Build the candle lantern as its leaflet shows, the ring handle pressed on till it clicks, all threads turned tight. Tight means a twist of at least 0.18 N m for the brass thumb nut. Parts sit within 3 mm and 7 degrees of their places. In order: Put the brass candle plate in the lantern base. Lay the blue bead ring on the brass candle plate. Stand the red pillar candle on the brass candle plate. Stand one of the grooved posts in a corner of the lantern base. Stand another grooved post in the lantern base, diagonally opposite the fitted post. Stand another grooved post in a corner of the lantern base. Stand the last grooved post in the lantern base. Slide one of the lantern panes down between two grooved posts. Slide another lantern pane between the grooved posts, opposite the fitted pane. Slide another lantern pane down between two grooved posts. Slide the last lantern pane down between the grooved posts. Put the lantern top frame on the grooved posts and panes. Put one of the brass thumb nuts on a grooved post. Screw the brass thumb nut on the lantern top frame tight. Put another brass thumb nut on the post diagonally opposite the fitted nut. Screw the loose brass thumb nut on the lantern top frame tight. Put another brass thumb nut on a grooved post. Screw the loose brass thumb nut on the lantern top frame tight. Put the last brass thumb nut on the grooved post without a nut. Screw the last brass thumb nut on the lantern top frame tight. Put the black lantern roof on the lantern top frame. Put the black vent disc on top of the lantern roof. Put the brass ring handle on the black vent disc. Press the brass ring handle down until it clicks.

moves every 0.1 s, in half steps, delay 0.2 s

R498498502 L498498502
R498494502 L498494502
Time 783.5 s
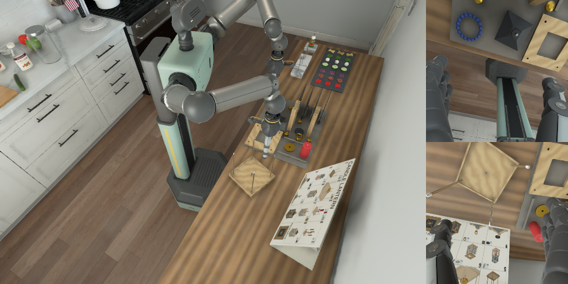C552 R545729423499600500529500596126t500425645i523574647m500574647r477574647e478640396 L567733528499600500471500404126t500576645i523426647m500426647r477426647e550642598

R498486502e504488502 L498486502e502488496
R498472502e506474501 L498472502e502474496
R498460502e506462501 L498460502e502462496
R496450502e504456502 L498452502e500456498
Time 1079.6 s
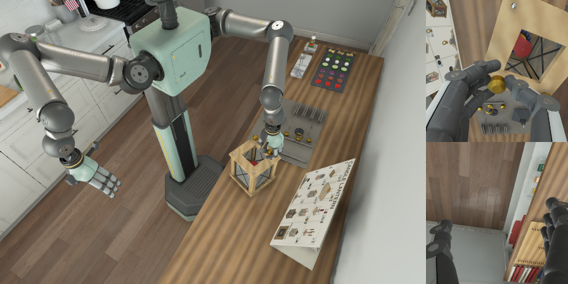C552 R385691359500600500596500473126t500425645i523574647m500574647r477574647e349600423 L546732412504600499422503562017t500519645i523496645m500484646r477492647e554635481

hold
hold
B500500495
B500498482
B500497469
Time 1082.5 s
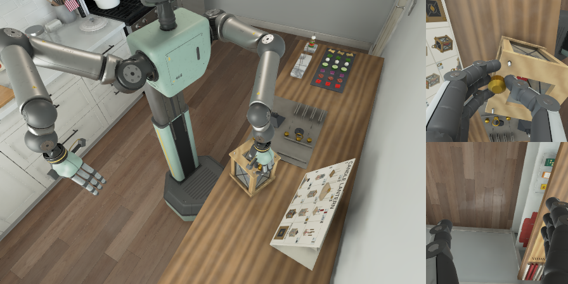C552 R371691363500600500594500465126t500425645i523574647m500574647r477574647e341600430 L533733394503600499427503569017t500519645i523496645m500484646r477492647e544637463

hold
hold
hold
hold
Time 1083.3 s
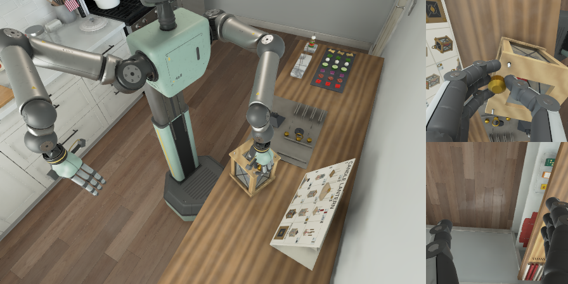C552 R371691363500600500594500465126t500425645i523574647m500574647r477574647e341600430 L531734394503600499427503569017t500519645i523496645m500484646r477492647e543638463

L485518506
L496516504
L502514504
L502512504
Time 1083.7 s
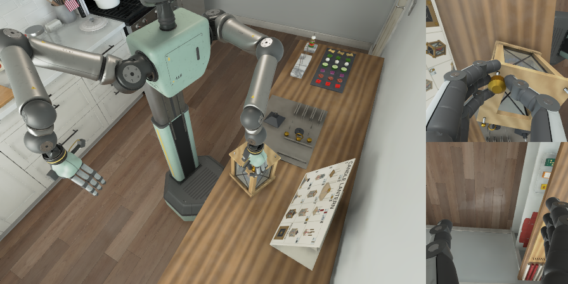C552 R371691363500600500594500465126t500425645i523574647m500574647r477574647e341600430 L527738394503600499427503569017t500519645i523496645m500484646r477492647e543641462

hold
hold
hold
hold
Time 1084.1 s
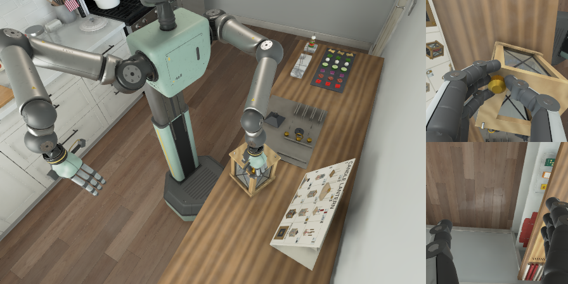C552 R371691363500600500594500465126t500425645i523574647m500574647r477574647e341600430 L527740394503600499427503569017t500519645i523496645m500484646r477492647e543642462

hold
L502498504
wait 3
L500500504
L500502504
L500504504
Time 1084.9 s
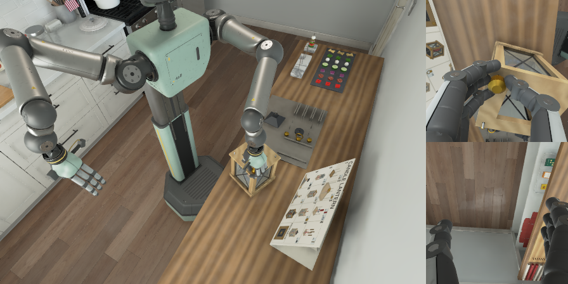C552 R371691363500600500594500465126t500425645i523574647m500574647r477574647e341600430 L527740394503600499427503569017t500519645i523496645m500484646r477492647e543642462

L502502504500508500500
L499500508500550498500e496482500
L499500510500594498500e498472502
L499500512500616500500t500493498e498464504
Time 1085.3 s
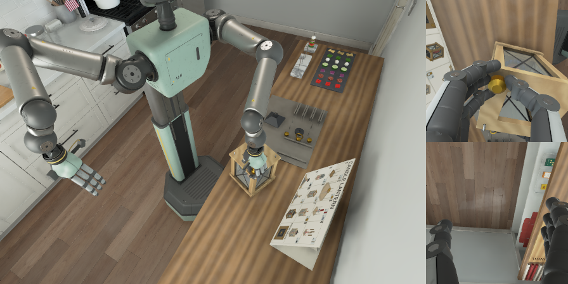C552 R371691363500600500594500465126t500425645i523574647m500574647r477574647e341600430 L527741394503600499432503573017t500519645i523496645m500484646r477493647e543642462

L501500512500620500500i500501500
L503498512500622500500t500491497m500505499
L505498511500620500500t500492497m500505498r500506497
L507500511500620500500m500506498e488466501
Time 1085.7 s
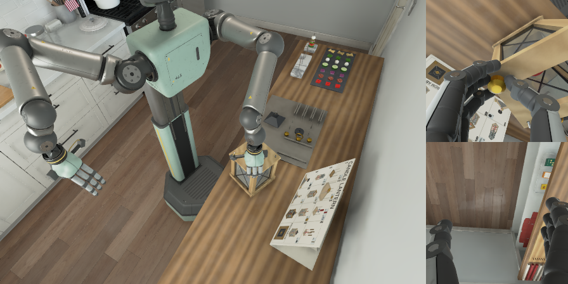C552 R371691363500600500594500465126t500425645i523574647m500574647r477574647e341600430 L526741396501600496520503598017t500518645i523496645m500483646r477493647e543633464

L507498509500618500500e480464496
L509498507500622498500e477468493
L510498505500620498500e473474491
L510498503500616500500e469478489
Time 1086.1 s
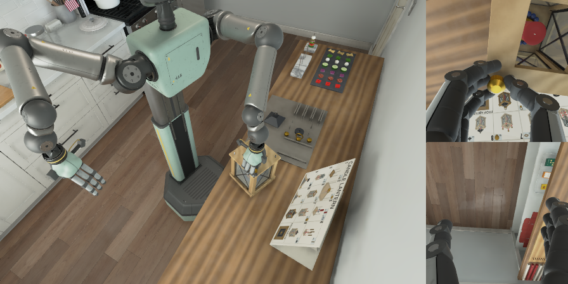C552 R371691363500600500594500465126t500425645i523574647m500574647r477574647e341600430 L527741398498600497589504545017t500518645i523497645m500483646r477492647e540626464

L510498501500614500500e479492490
L510498501500612498500e491506491
L510498499500612498500e495514491
L508498497500612500500e493518489
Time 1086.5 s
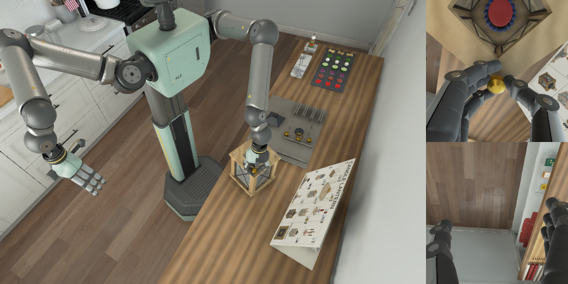C552 R371691363500600500594500465126t500425645i523574647m500574647r477574647e341600430 L529741398496600499596504472017t500518645i523497645m500483646r477492647e536623463

L506498497500616500500e495520491
L504498496500616498500e495524489
L502498496498614498500e495524489
L500498496498612500500e497522492
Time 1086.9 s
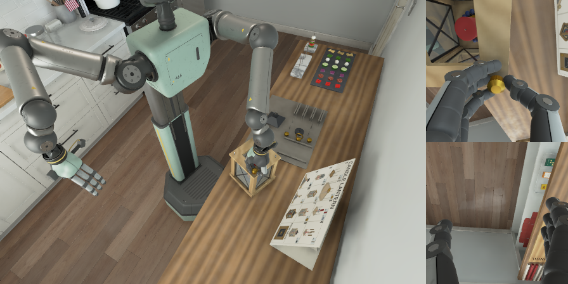C552 R371691363500600500594500465126t500425645i523574647m500574647r477574647e341600430 L530741397496600503543504410017t500518645i523497645m500483646r477492647e536626461

L500498496500614500500e495522491
L498498496500614498500e495522491
L496498498500620498500e497520494
L496498498500620500500e500522496
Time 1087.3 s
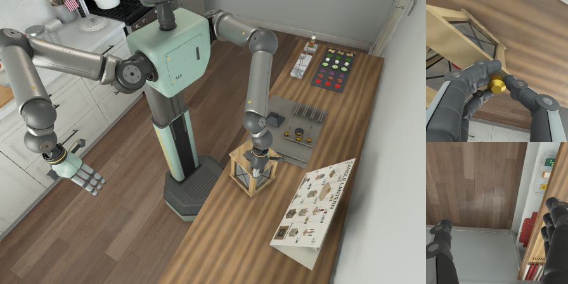C552 R371691363500600500594500465126t500425645i523574647m500574647r477574647e341600430 L530741395500600504451503413017t500518645i523497645m500484646r477492647e536632460

L494498499500620500500e500520496
L494496501498620500500e498502498
L492498503498620498500
L494498503500594498500t500496499m500503499r500503499
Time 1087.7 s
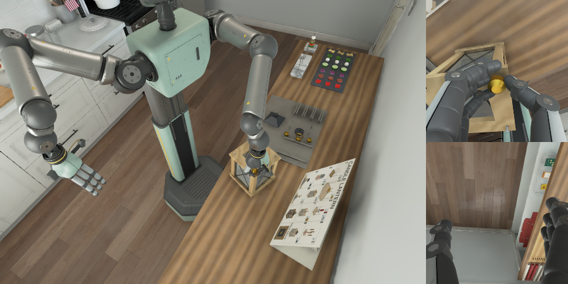C552 R371691363500600500594500465126t500425645i523574647m500574647r477574647e341600430 L529741394502600503404503472017t500518645i523497645m500484646r477493646e536634459

L496498504500552500500t500499500m500499500r500499500
L500498504500520502500t500501500i500499500
Lm500499500r500499500
Lt500501500i500498500m500499500r500499500
